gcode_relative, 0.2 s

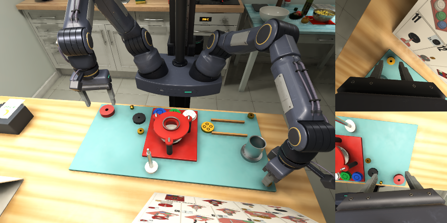R 474 -247 1043, 0 0 -100, 18 -98 0, 78. L 635 340 921, -1 0 -100, 59 -81 0, 44. Base. Camera 912 59 1495, -67 -10 -73, -12 99 -3

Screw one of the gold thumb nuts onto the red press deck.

T1 G91 G1 X-1.6 Y-24.5 Z0.2
T2 G91 G1 X0.3 Y-0.1 Z-6.4 A0.0 B-0.1 C4.3 S43.7
